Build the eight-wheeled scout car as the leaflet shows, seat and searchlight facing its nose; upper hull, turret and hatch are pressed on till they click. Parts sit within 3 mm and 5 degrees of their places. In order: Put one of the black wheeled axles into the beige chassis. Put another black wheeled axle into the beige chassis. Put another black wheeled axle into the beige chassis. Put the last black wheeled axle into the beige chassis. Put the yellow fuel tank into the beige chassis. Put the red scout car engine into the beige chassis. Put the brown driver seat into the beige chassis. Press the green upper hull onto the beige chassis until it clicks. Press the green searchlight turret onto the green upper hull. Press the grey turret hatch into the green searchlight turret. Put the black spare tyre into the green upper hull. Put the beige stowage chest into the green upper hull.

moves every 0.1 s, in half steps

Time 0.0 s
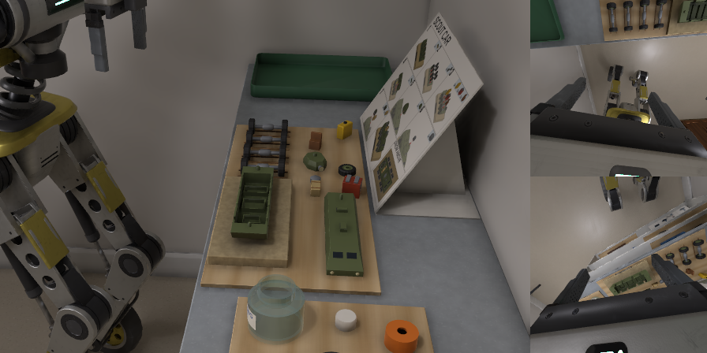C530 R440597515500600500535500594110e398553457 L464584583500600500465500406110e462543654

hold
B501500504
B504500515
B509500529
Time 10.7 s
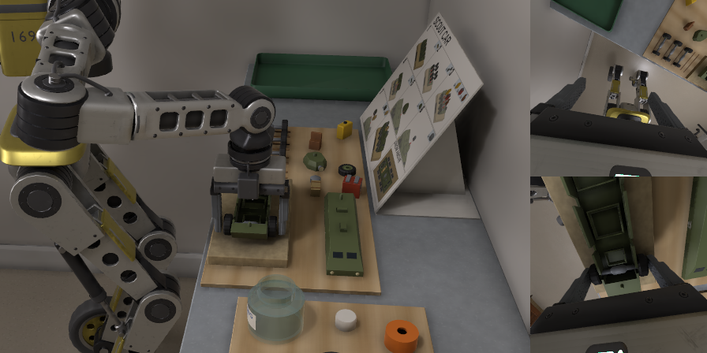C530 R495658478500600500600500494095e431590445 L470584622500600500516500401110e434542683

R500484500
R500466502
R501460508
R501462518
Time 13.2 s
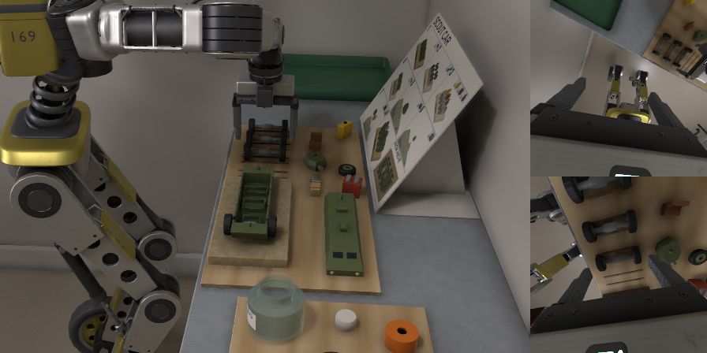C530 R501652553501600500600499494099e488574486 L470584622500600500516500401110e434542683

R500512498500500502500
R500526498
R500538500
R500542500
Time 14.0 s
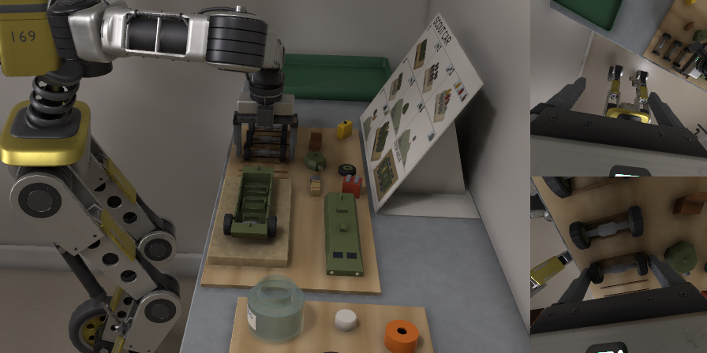C530 R501662553500600500600500494099e489580487 L470584622500600500516500401110e434542683

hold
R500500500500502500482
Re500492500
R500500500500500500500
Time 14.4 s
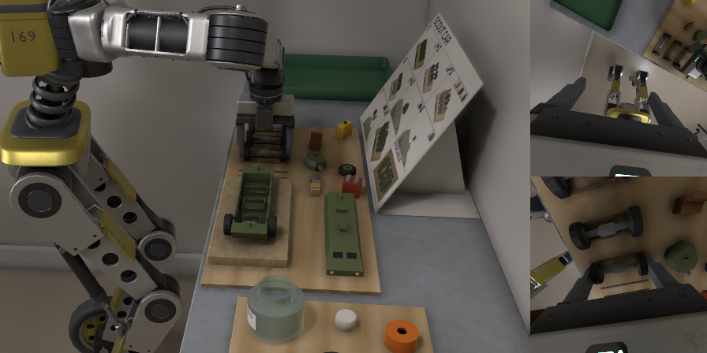C530 R501662553500600500600500493086e489579487 L470584622500600500516500401110e434543683

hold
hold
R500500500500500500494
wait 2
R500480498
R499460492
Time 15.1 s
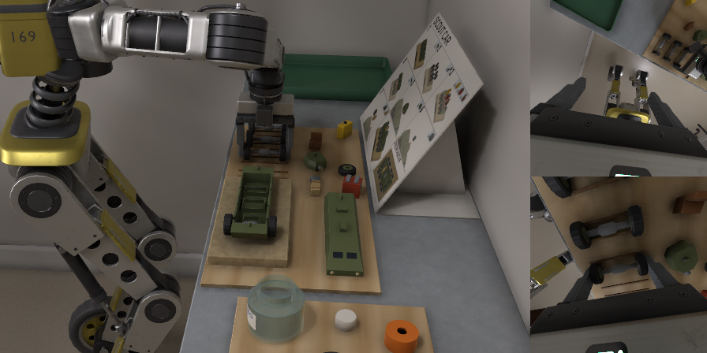C530 R501661552500600500600500493086e489578487 L470584622500600500516500401110e434543683

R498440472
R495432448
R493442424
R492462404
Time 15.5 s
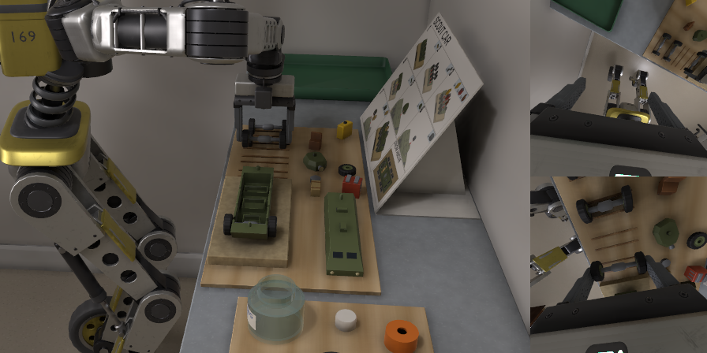C530 R500648542500600500600500493087e481573475 L470584622500600500516500401110e434543683

R489480394500500500505
R489492390500500500505e415516423
R489498390e409522430
R491500390e408526442
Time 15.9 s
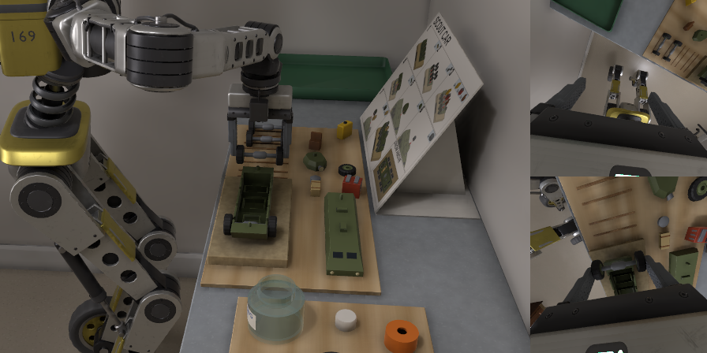C530 R498645519500600501600500493086e462576457 L470584622500600500516500401110e434542683

R491502390
R491504394498500500500
R492508406
R493510422
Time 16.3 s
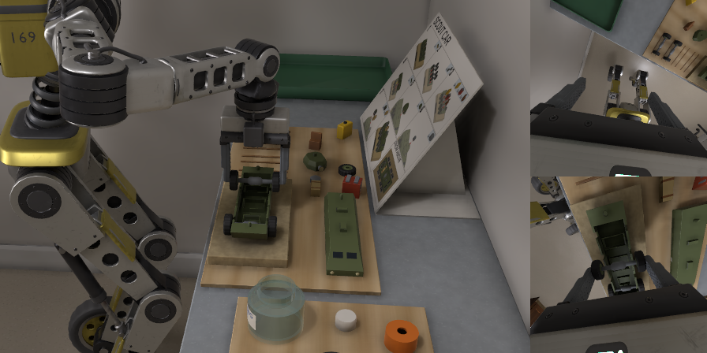C530 R496646496500600501600500493086e443584448 L470584622500600500516500401110e433543682

R495514444
R498516466
R499510486
hold
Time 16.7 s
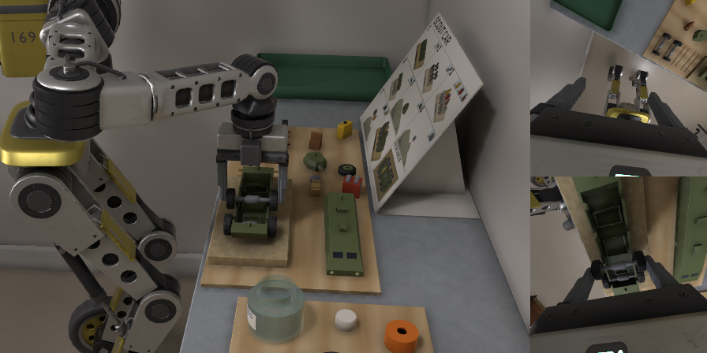C530 R495649488500600500600500493086e437587446 L470584622500600500516500401110e433543682

hold
hold
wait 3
R502508498500498500500
R502516498
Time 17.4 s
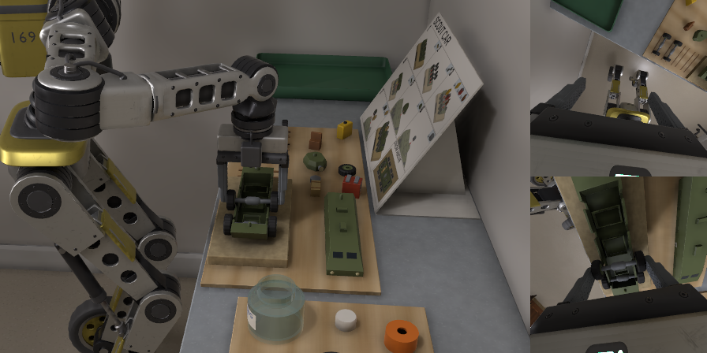C530 R496650488500600500600500494086e437587446 L470584622500600500516500401110e433543682

R500522498
R500524500
R500520500
R500514500
